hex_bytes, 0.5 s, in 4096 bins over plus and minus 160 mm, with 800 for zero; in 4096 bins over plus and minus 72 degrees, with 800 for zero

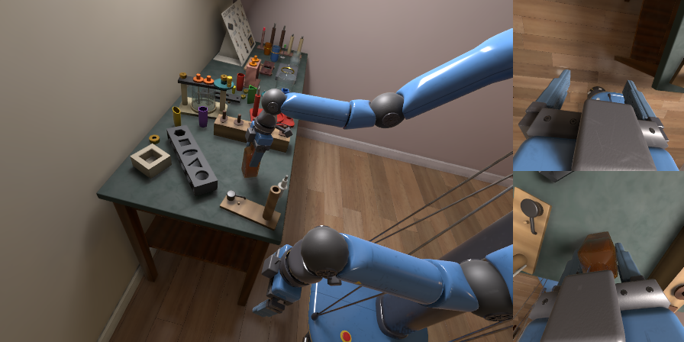R 72 596 647, -17 98 -5, -28 0 96, 56. L 109 574 201, -25 97 6, 26 0 97, 94. Base. Camera 1439, 11 71 69, 99 -15 0

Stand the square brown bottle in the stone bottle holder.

83881C7188067FE7EC81C800800800800800800000800800800
